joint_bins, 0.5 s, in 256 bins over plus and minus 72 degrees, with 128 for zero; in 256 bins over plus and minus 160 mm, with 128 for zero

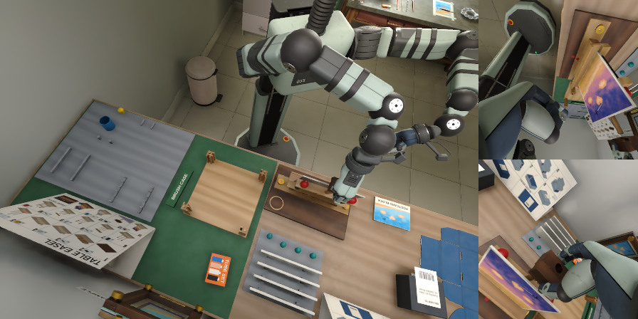R joints 139 -2 44 74 68 -38 12, 551 -79 335, -21 15 -97, 78 -56 -26, 37, tips 14 13 104, 20 63 105, 6 63 105, -8 36 47. L joints 118 58 63 106 31 -50 108, 468 112 307, 27 -96 -6, 53 10 84, 0, tips 18 -37 68, 14 -40 105, 5 -37 63, -8 -34 56. Torso joints 764. Base. Camera 666 -434 962, -40 14 -91, 25 97 3

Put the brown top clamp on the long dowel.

127 129 130 132 127 132 131 72 128 128 128 128 128 128 128 128 128 128 128 128 128 128 128 128 128 128 128 0 128 128 128 128 128 128 128 128 128 128 128 128 128 128 128 128
